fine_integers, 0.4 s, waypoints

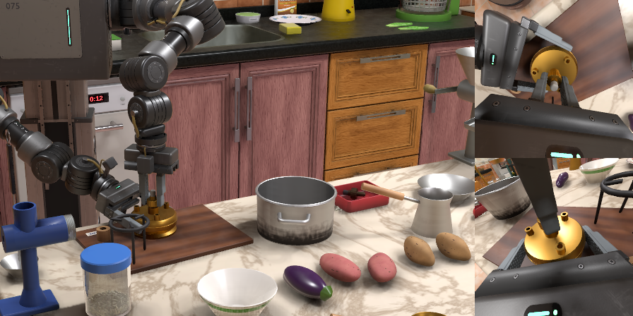R 606 288 39, 54 77 -33, 82 -57 0, 105. L 609 290 86, 0 0 -100, 37 93 0, 26. Camera 2256 312 759, -94 10 -33, 10 100 1
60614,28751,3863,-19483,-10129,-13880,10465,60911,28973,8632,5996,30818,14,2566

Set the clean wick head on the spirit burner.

60627,28760,3845,-19470,-10155,-13850,9506,60938,29098,8498,19276,24770,-17,46
